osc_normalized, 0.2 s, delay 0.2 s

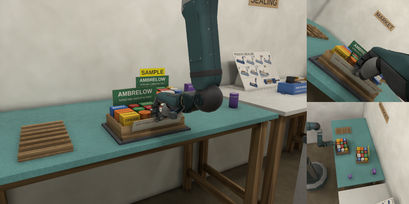R 151 -507 78, 11 -55 -83, 8 -83 56, 0, tips 16 41 123, 21 55 125, 4 55 123. Base. Camera 485 147 322, -43 -87 -25, -90 44 0

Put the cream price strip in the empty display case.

[0.000, -0.023, -0.030, 0.000, 0.000, 0.000, 1.00, 0.000, 0.000, 0.000, 0.000, 0.000, 0.000, 0.000, 0.000, 0.000, 0.000, 0.000, 0.000]
